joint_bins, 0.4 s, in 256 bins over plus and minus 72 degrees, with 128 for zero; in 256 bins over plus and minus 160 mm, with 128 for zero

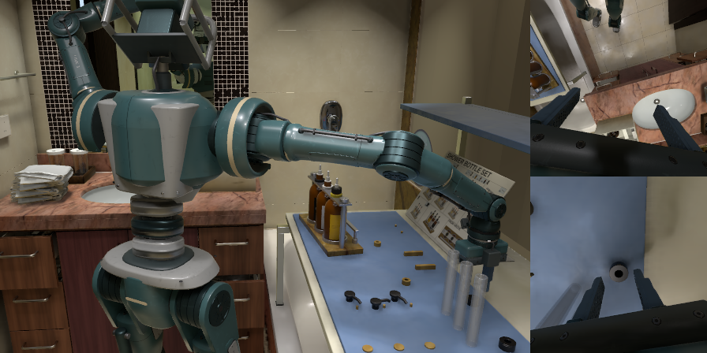R joints 65 91 -101 59 -69 60 -78, 261 -714 907, 0 0 -100, 64 -77 0, 45. L joints -16 142 54 89 143 -109 42, 346 231 1414, 0 0 -100, 0 100 0, 110. Torso joints 493. Base. Camera -816 -667 1462, 87 41 -28, 43 -90 0

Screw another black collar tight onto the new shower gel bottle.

125 125 126 125 133 124 126 104 128 128 128 128 128 128 128 255 128 128 128 128
